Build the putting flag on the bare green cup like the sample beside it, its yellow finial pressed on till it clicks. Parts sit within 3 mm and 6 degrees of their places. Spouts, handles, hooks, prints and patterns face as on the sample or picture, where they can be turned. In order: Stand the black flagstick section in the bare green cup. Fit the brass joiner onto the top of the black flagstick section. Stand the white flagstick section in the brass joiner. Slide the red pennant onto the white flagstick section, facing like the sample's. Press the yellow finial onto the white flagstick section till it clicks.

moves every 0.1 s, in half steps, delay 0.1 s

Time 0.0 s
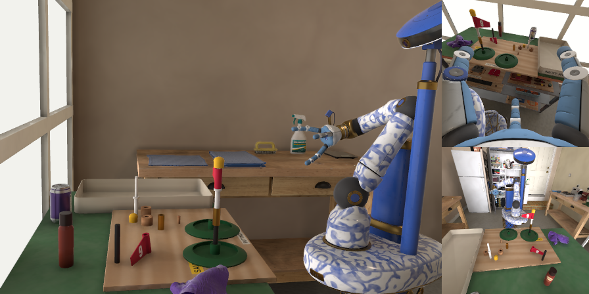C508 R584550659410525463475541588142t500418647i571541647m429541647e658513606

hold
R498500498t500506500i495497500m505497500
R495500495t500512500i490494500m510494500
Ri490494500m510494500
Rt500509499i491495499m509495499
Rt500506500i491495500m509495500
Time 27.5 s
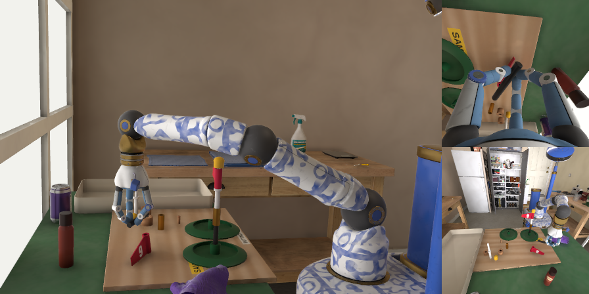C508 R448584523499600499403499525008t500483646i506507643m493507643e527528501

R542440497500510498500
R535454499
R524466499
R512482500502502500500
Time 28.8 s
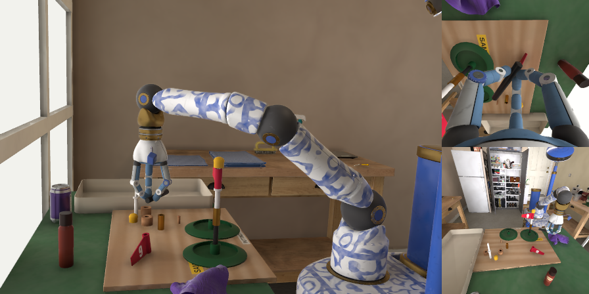C508 R457571524500600500405500531008t500483646i506507643m493507643e534520500

B492480504
B490476505
B488472506
B486468507
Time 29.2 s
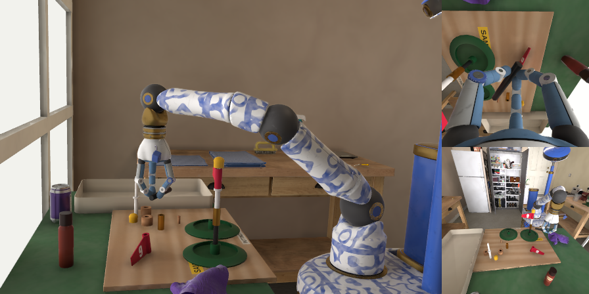C508 R459571532500600500405500530008t500483646i506507643m493507643e537520511

B485464507
B484461508
B483459508
B481456509
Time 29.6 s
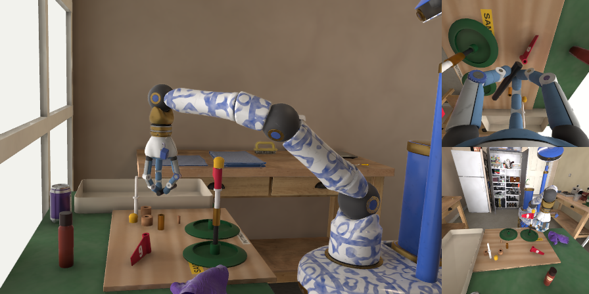C508 R462571546500600500404500527008t500483646i506507643m493507643e540520527

B480454510
B480452510
B480451510
B479450510
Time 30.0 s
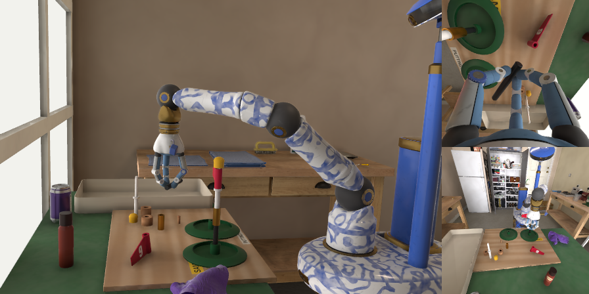C508 R465571563500600500403500525008t500483646i506507643m493507643e544520547

B479450510
B479450510
B479451511
B480452510
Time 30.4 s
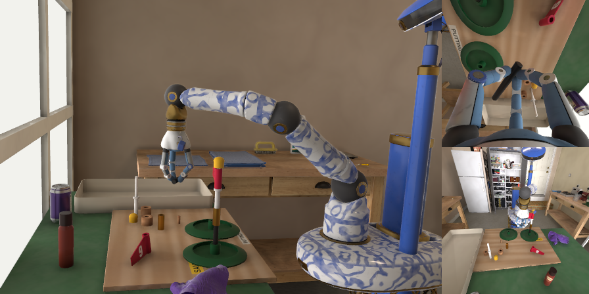C508 R468571582500600500402500522008t500483646i506507643m493507643e548520568

B480453510
B481455509
B482457509
B483459509
